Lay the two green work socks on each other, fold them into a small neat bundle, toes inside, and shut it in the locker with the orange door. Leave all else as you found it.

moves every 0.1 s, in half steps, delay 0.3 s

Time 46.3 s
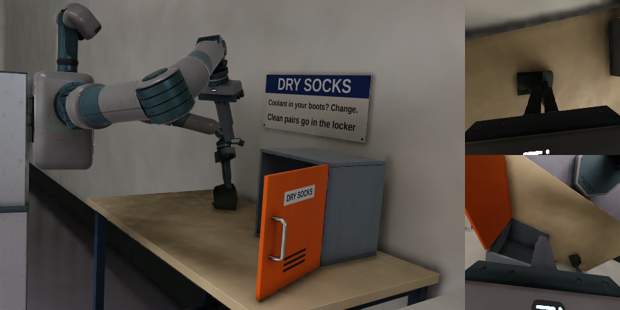C508 R500535599524592532419501559000e464504501 L502608774517593468542464417008e409526780

L492552530490482492532
L494538522
L496518512496494496500
hold
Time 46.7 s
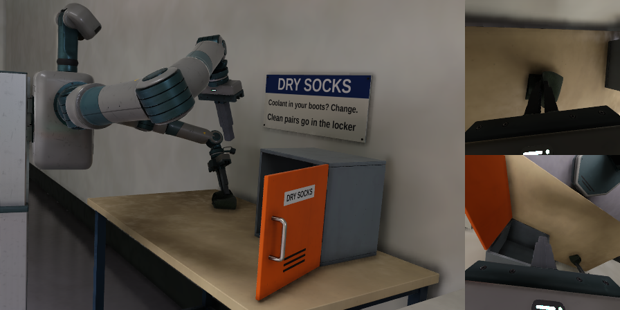C508 R500535599524592532419501559000e464504501 L500617782528588461551452428008e403535783

L496498498
hold
hold
hold
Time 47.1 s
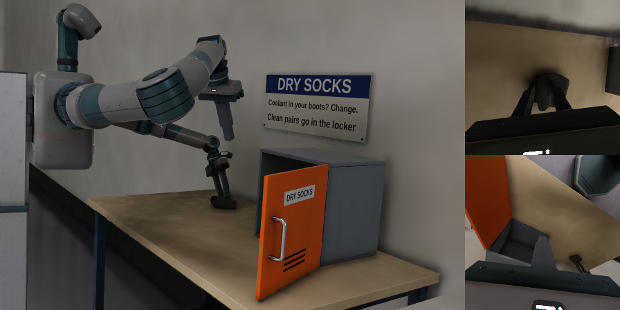C508 R500535599524592532419501559000e464504501 L500621785531586460553450432040e402539783

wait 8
L498488502
L496474508
L494448516
L492430522500504498540
L492428518504522490540
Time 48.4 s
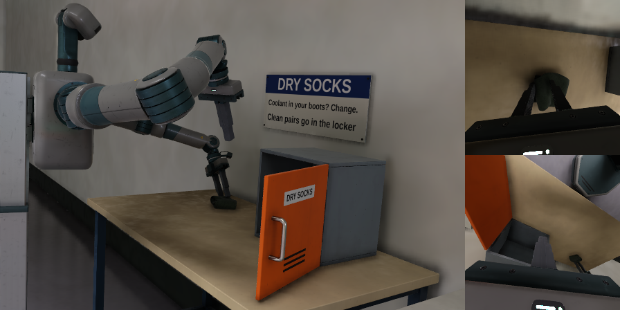C508 R500535599524592532419501559000e464504501 L500621785531586460553450432040e402539783

L494442508508544478540
L494466494512570466540
L496482484516588456534
L496492476518600452500
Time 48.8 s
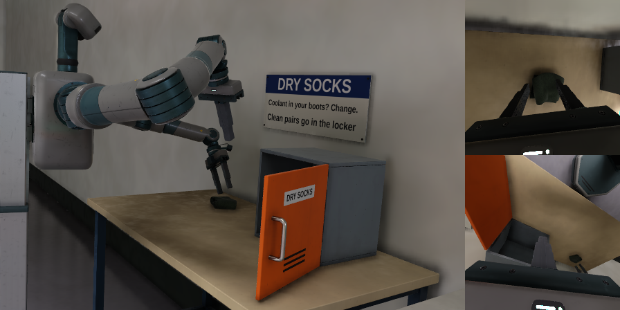C508 R500535599524592532419501559000e464504501 L499611788531586460550449430080e400534785

L494496474518602448500
L494498474518604448500
L492498476518604448500
L492498474520604448500
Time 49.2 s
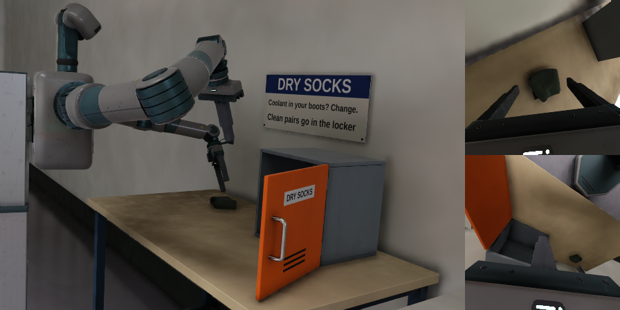C508 R500535599524592532419501559000e464504501 L499607786530583453500450413128e402536784

L492498476520604448500
L490498476520604448500
L492496478518598452500
L492496484514570466500
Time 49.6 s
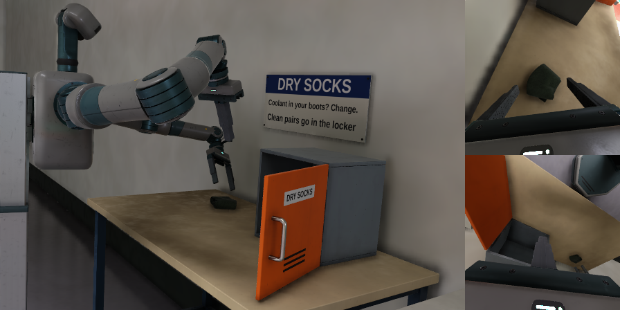C508 R500535599524592532419501559000e464504501 L498607782523580445437469429128e409538778

hold
hold
hold
hold
